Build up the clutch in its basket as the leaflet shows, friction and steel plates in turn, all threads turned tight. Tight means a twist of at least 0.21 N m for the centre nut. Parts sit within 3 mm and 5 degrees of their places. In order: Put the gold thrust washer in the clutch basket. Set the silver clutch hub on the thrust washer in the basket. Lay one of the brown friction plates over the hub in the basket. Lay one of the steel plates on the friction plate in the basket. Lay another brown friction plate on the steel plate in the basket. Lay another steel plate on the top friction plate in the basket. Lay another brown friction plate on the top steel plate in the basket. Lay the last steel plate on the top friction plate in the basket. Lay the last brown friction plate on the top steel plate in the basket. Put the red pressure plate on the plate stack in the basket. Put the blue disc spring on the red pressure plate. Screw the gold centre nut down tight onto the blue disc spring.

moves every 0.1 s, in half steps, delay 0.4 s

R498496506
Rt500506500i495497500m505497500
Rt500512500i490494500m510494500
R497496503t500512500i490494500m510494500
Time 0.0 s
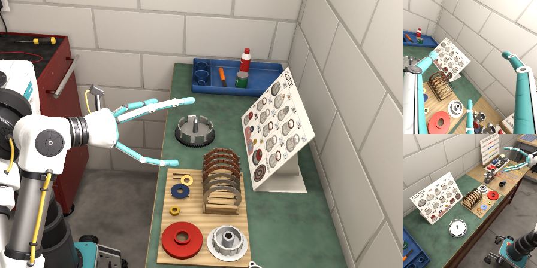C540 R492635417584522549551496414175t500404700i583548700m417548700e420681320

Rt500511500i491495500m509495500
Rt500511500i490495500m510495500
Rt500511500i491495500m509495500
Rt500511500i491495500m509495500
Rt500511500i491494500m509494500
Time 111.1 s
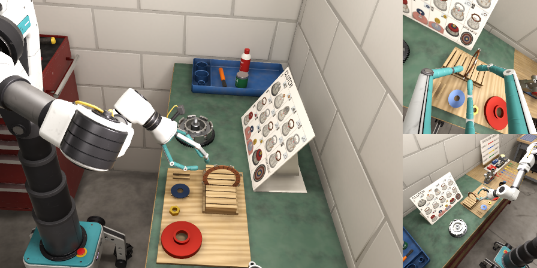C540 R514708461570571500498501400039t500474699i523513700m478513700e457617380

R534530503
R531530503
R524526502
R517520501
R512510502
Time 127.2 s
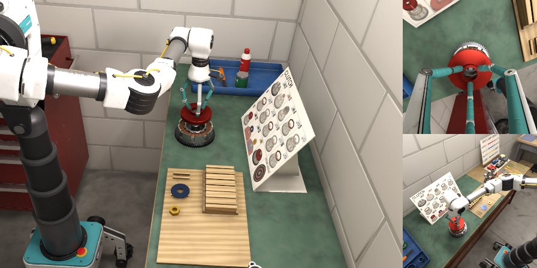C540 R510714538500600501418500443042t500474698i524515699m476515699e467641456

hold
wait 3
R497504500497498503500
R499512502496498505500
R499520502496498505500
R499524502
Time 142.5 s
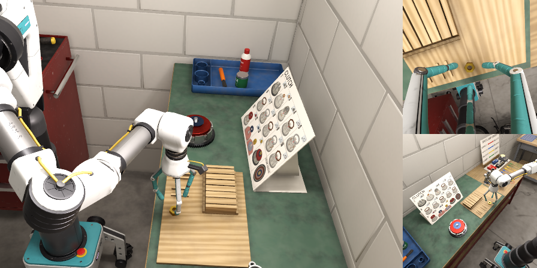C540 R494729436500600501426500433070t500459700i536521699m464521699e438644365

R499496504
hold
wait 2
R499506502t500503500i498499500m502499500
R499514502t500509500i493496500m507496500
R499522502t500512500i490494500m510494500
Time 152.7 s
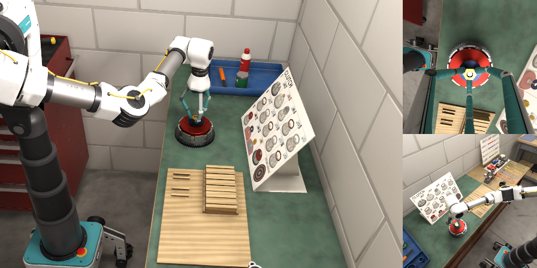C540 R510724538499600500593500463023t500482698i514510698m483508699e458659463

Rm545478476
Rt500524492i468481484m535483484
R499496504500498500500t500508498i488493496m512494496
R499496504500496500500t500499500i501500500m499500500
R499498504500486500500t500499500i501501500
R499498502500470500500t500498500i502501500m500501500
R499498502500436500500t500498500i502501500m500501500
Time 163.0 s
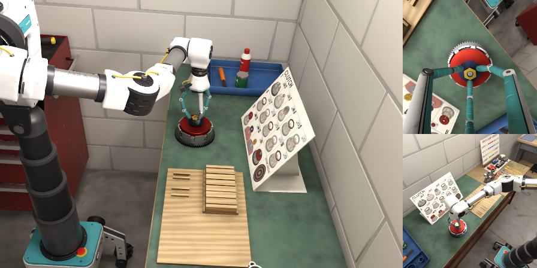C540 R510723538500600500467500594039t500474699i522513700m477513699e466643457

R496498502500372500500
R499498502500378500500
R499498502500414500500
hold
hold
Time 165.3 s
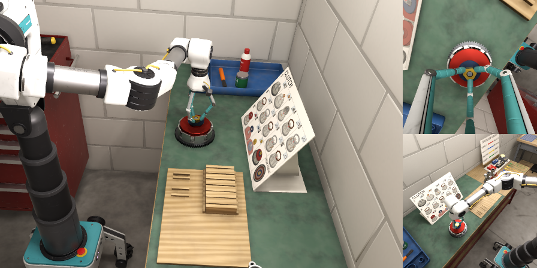C540 R510724538500600500401500514024t500482698i516508699m484510699e467639456

R499498502500626500500e493516505
R499498502498626499500
R499498502500628500500
R497498500500628500500i467484485
R497498500500626500500e494518508
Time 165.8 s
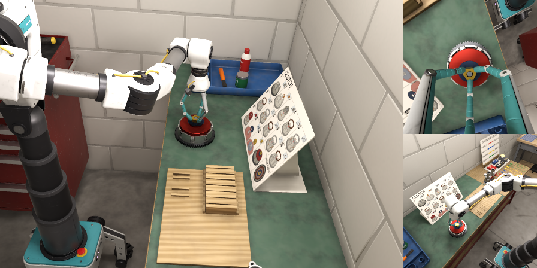C540 R510724538500600500454500589024t500482698i516508699m484510699e466643457

R497498500500626500500
R499498502500626500500
R497498500500626500500
R497498500499626502500
R497498500499626502500e487520512
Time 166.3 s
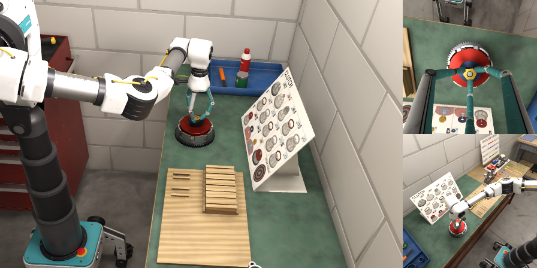C540 R510724538500600500548500588024t500482698i516509699m484510699e464647457

R497498500498626499500
R497498500498626499500
R497498500498628499500t500524491i464483483m531480485
R497498500500628500500t500522492i466485485m528482487e484522516
R497498500500626500500t500526490i462482482m533480484
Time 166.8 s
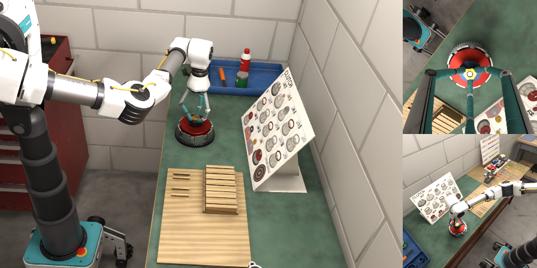C540 R510724538499600501599501511024t500482698i516509699m484510699e462653459

R498498499500626500500t500524491i465483483m531481485
R497498500500626500500t500527489i461481480m535478482
R497498500498626499500t500526490i462482481m533479483e479522522
R496498499498604499500t500524491i465483483m531481485
R496496499500562500500t500523492
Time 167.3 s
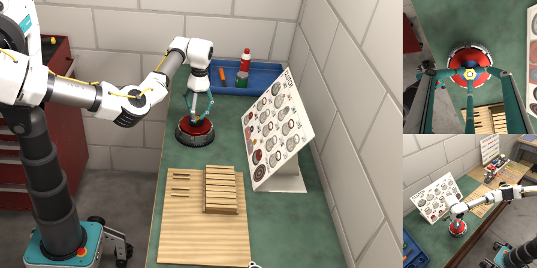C540 R510724538500600500565500424024t500482698i515509699m484510699e458658462

Rt500527490i461481480m535479482
R496496499500506500500t500530488i457479477m539477479
Rt500532487i455477475m541476478
hold
Rt500516494i476488490m522487491
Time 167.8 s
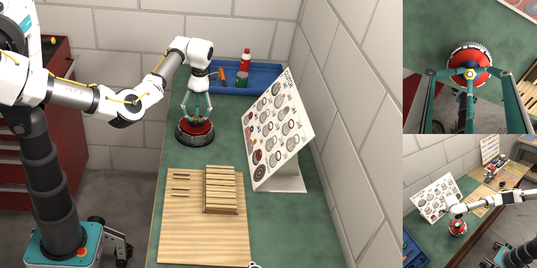C540 R510724538500600500488500401024t500482698i515509699m484510699e454663465

R496496499500496500500t500499500i500500501m500500501
R497496500500490500500i501501500m499500500
R497498500500480500500t500499500i501501500m499501500
R497498500500454500500t500499499i501501499m499501499
R497498500501420498500t500498500m498501500
R497498500501390498500t500497500i502501500m497502500e522476480
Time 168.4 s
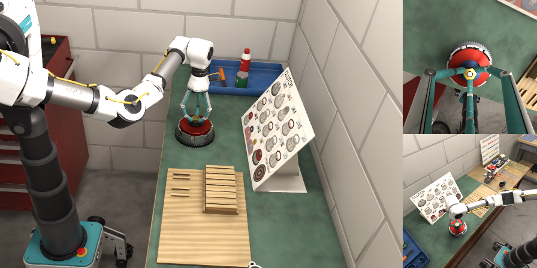C540 R510724538500600500485500401025t500481698i516509700m483510699e454663466

R497498500500376500500
R498496499500372500500t500501500m499501500
R497498500502372501500t500502500
R498498499502372501500t500500501i502501500e523470485
R499498502500372500500t500498501m499500500
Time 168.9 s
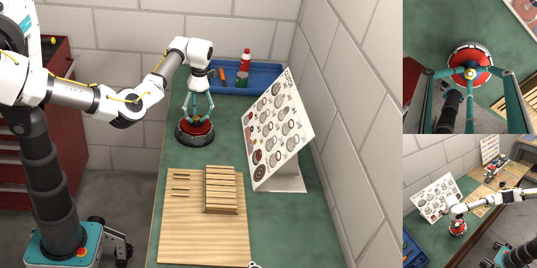C540 R510724538500600500519500402031t500478698i519511699m481511699e456661463

R499498502500372500500t500497501
R497498500500372500500
R497498500499372502500e514470496
R497498500500372500500t500499500m499500500
R499498502500372500500
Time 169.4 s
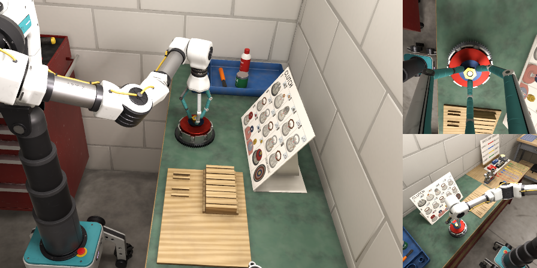C540 R510724538500600500595500470036t500477699i522513700m479512699e461655459

R499498502502372501500
R497498500499370502500e510470501
R499496502500370500500
R497498500500372500500
R499498502500372500500
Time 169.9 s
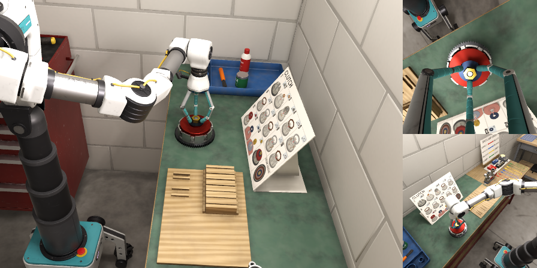C540 R510724538500600500584500555038t500474699i522513700m478512699e464649458

R497498500500372500500
R499498502500372500500e506478502
R496498502500372500500
R497498500500370500500
R497496500500370500500
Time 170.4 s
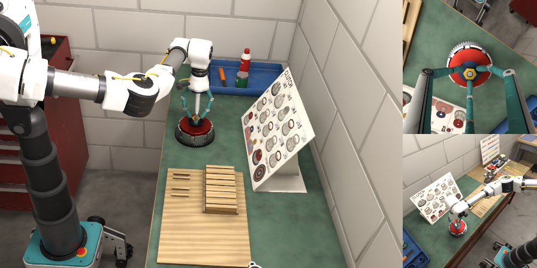C540 R510724538500600500500500600038t500474699i522513700m478512699e466644457

R499498502500372500500
R499498502500372500500e505482504
R497498500500372500500
R497498500500394500500
R497498500500436500500
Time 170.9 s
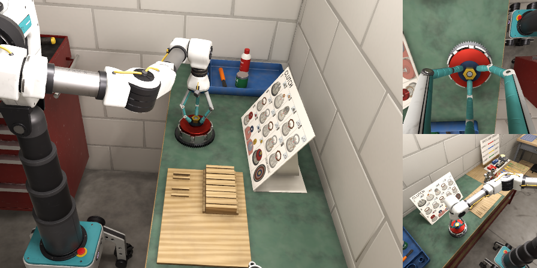C540 R510724538500600500412500547038t500474699i522513700m478512699e467640457

hold
hold
hold
hold
hold
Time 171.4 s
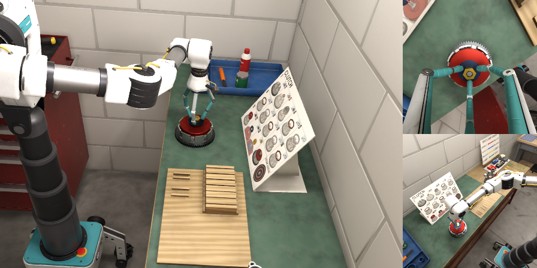C540 R510724538500600500405500469038t500474699i522513700m478512699e468637457

hold
R497500503
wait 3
R497498500500492500500t500503500i497498500m502499500
R497498500500488500500t500505500i495497500m504498500
Rt500505500
R497496500500500500500t500505500i495497500m504498500
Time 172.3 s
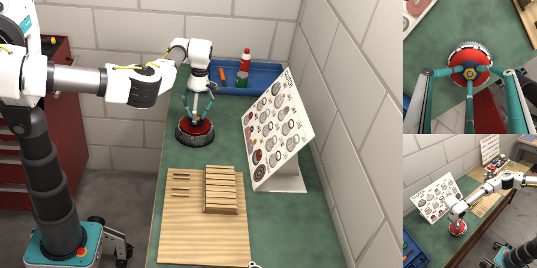C540 R510724538500600500407500463038t500474699i522513700m478512699e468637457

R497496500500512500500t500505500i495497500m504498501
R499498502500528500500t500499500i499500500
R499498502500564500500t500507497i491495496m508496497e497502503
R497498500500598500500t500521492i474485488m523486489
R497498500500620500500t500527490i466482484m530481485
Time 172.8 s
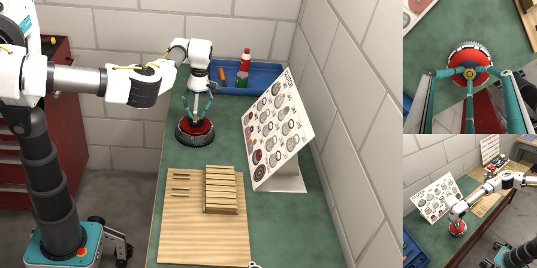C540 R510724538500600500409500459028t500480700i517510700m482510699e468637457

R497498500500626500500t500525491
R496498502498630499500m529481486e495514506
R496498502498630499500
R497496503500630500500m529480486
R499496502500630500500
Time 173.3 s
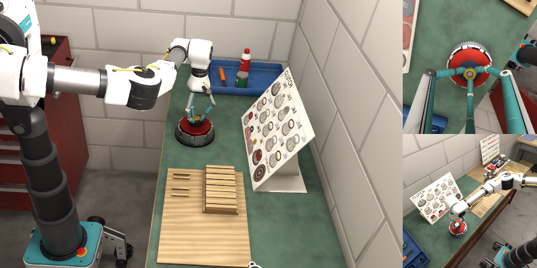C540 R510724538499600500402499519024t500482698i516509699m484510699e467639457

R499496502500630500500e493516505
R499498502500630500500
R499498502500630500500
R499498502500630500500i468484486
R499498502498630499500t500527490i463481482m532478483e491516508
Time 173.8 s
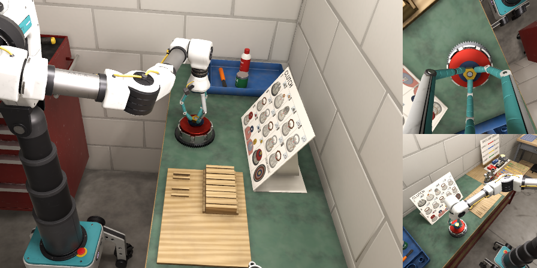C540 R510724538499600500463500593024t500482698i516509699m484510699e466643457

R499498502498630499500t500526491i465482484m531478484
R497496500500630500500
R497498500500630500500m531479484
R497498500500630500500t500524491i468483485m529480485e489522509
R497498500500632500500t500524492
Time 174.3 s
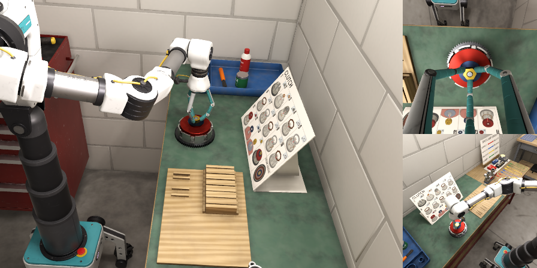C540 R510724538500600500557500582024t500482698i516509699m484510699e464647457

R497498500500632500500
R497496500500630500500
R497496500499630502500e484522516
R497498500497630500500
R497498500498630499500t500525491i466482484m531479484
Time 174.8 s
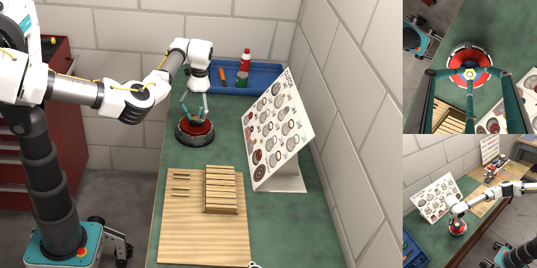C540 R510724538500600501600500496024t500482698i515509699m484509699e462652459

R497496500498630499500t500524491i468483485m530480485
R497496500500630500500t500525491i466482484m531479484e479524519
R496496502500622500500t500524492i468483486m529480485
R496498502500586500500
R496496502498544499500t500525491i467482484m532479484
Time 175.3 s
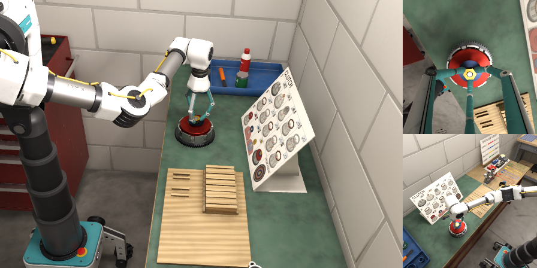C540 R510724538500600500551500414024t500482698i515509699m484509699e458658462

Rt500529489i463479481m536477481
Rt500532487i458477478m539475478
Rt500534486i457476476m541473476
Rt500523492i469483486m529481486
Rt500508498i489494497m510493497
